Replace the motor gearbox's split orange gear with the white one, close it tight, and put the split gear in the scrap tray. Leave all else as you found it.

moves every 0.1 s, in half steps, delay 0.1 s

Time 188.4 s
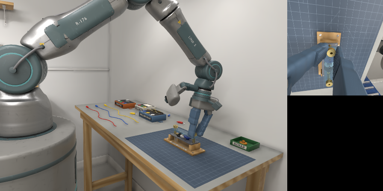C509 R552567430483599496405483475018e493443410

R502496511500630500500
R505496510500632500500
R505496508499632502500
R509496505499630502500
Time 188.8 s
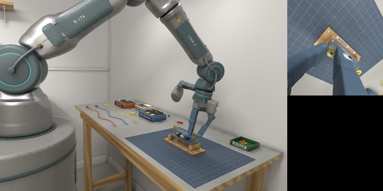C509 R553567432487599510421483559018e492441407

R509496504499630502500
R510498502498630499500
R511498498498632499500
R510498495497630501500
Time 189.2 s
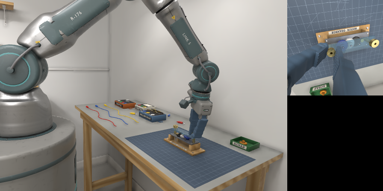C509 R555567434499598518496482598018e489438405

R508498495499622502500
R507498492500612500500
R505498491500606500500
R504498491498604499500
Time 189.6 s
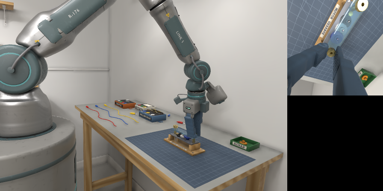C509 R557567433513598512571482568018e486435406

R502498490498604499500
R500498489500604500500
R498498489500604500510
R497498490500578500508
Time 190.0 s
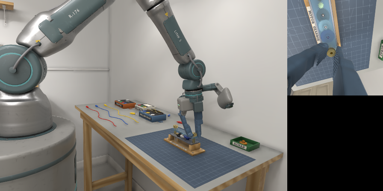C509 R558567431518598501598482504018e485434409

R498498495500540500500
hold
R497500501500498500500
R499498504500468500500
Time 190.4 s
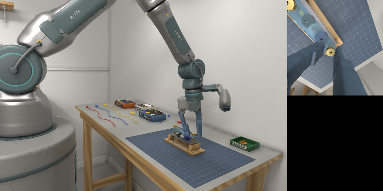C509 R558567430517598495593482469026e485435411

R502498507500430500500
R501496509500402500500
R498496510502394501500
R496496511503394499500
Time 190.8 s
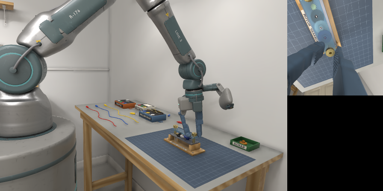C509 R558567431517599501598483508026e485435409

R493496512503394499500
R490498509503392499500
R488498508502388501500
R485498507502380501500
